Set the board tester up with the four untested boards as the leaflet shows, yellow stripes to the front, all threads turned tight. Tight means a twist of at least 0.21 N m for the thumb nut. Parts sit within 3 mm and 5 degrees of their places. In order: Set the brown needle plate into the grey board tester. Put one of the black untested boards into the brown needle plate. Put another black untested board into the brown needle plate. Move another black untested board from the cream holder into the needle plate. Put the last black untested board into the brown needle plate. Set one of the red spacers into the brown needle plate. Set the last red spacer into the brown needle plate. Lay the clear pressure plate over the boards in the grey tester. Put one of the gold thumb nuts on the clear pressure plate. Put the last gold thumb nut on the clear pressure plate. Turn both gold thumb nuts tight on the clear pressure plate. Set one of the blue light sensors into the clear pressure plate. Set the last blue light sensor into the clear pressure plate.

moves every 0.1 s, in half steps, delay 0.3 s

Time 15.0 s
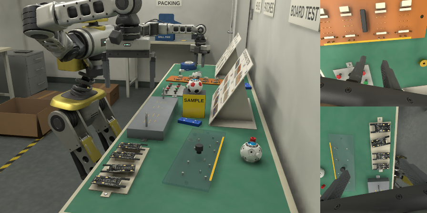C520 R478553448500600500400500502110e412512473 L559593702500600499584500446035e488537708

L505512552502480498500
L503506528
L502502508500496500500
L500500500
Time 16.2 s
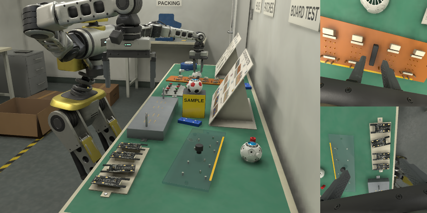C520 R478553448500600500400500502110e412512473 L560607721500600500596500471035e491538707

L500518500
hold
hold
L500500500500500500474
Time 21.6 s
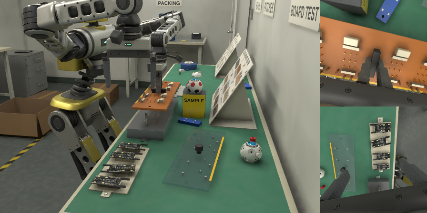C520 R478553448500600500400500502110e412512473 L498589554500600500480500402014e517521622

L486510504
L490504502
hold
hold
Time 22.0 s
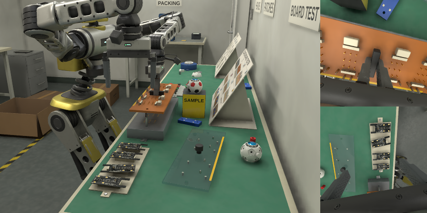C520 R478553448500600500400500502110e412512473 L495592554500600500481500402014e517522621

hold
L500498500
L500502500
L500504500
L500504500
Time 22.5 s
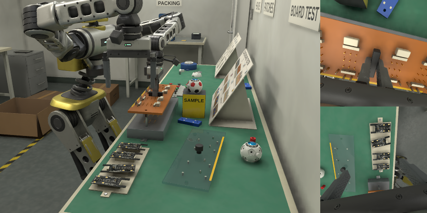C520 R478553448500600500400500502110e412512473 L494593554500600500480500402014e517522621

L500506500
L500506500
L500506500
L500506500
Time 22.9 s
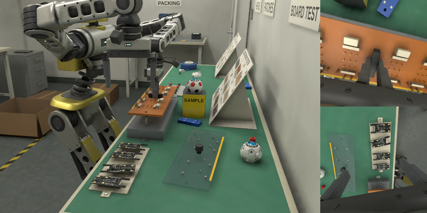C520 R478553448500600500400500502110e412512473 L494595554500600500480500402014e517523621

L500506500
L500506500
L500504500
L500506500
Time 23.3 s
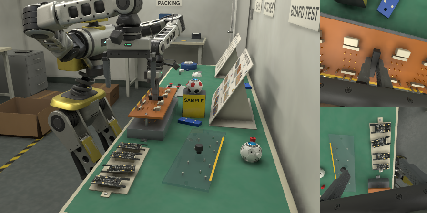C520 R478553448500600500400500502110e412512473 L494598554500600500480500402014e518524620

L502508500
L500496500
hold
hold
hold
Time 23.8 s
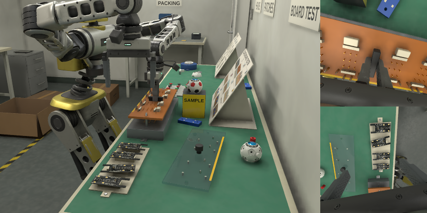C520 R478553448500600500400500502110e412512473 L494598554500600500480500402014e518525620

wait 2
L502496500
hold
L502496500500502500500
L500498502
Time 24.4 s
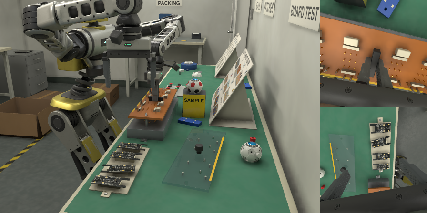C520 R478553448500600500400500502110e412512473 L494598554500600500480500402014e518525620

L498498502500500500500
L496498502
hold
L496494498
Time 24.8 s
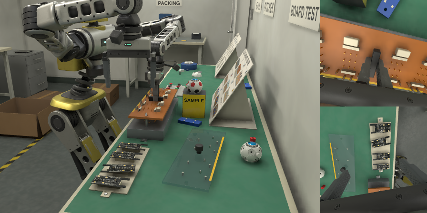C520 R478553448500600500400500502110e412512473 L495598555500600500480500402014e518525620

hold
L498494496
L500494498
L502494498
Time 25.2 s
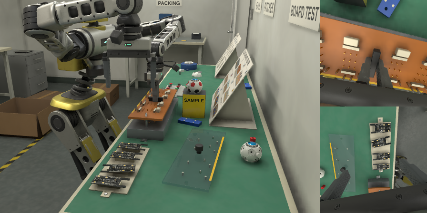C520 R478553448500600500400500502110e412512473 L494599555500600500480500402014e518525620

hold
L502494498
L500498500
L498500500
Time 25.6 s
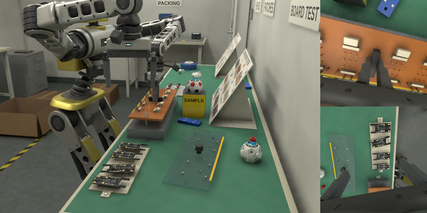C520 R478553448500600500400500502110e412512473 L495599554500600501480500402014e518525620

L498502500
L498500500
L500498500
hold
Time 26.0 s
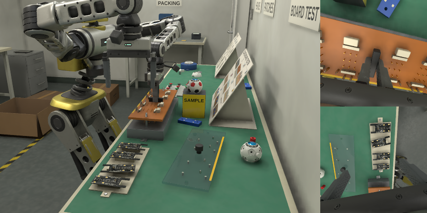C520 R478553448500600500400500502110e412512473 L495599554500600500480500402014e518526620

hold
hold
L498506500
L498518500
L498526500
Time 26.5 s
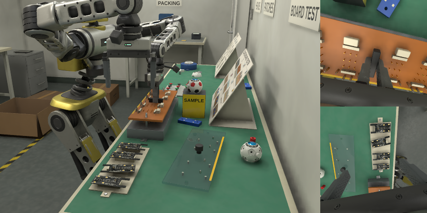C520 R478553448500600500400500502110e412512473 L495600554500600500480500402014e518526620

L500526500
L500518500
L500510500
hold
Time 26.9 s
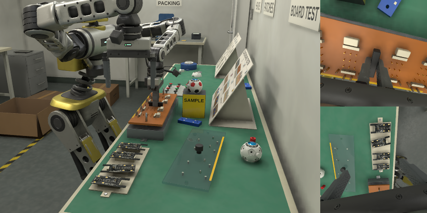C520 R478553448500600500400500502110e412512473 L494605555500600500480500402014e518528619

hold
L498500500500500500514
hold
hold
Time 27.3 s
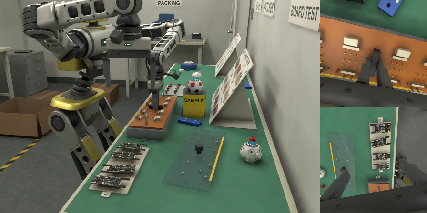C520 R478553448500600500400500502110e412512473 L495608554500600500480500402014e518530619

hold
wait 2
R500522516500480500500 L502480502
R499550534500458500482 L504458506
R499572550500440500500e476540485 L509448522500498500500
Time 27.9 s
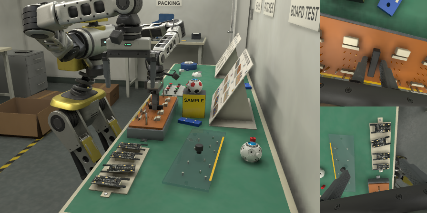C520 R478553448500600500400500502110e412512473 L494608554500600500480500402028e518530619

R500586560500426500478 L521448541500494500500
R500600570500414500500 L534456567500492500500
R500608576500406500482 L544466591500490500500e513474602
R500606574502410500500e498540492 L551474605500488500500e507478614
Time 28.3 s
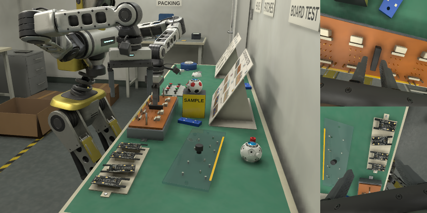C520 R478563455500600500403500474092e408517471 L495600557500600500481500402028e519526622

R500598568502418500500 L555478609500486500500
R499588554500432500500 L555480611502486500500
R499576542500448500500 L555480613502486500500
R499558526502470500500 L555480611502486500500
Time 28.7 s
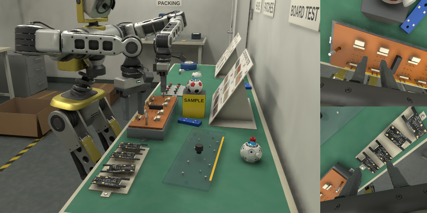C520 R478586471500600500441500419055e406526469 L504592575500600499488499401028e521521644

R500538514502486500500 L555480611502486500500e457506613
R500518504500494500500 L555480611502486500500
R500506500 L555480611502488500500
L557480614502488500500
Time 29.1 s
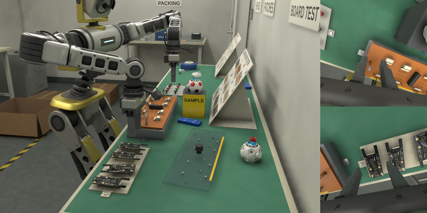C520 R478603480500600500478500402055e409531468 L516587600500600499499499400028e516522672

L557478612502486500500
L553480607502486500500
L549482599502488500500
L542484579500490500500
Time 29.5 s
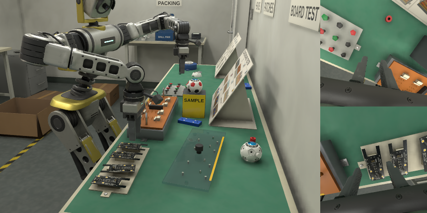C520 R478606481500600500481500402055e410531468 L528583625500600500509500400028e504526693

L529490555500494500500
L515496528502496500500
L506498508
hold
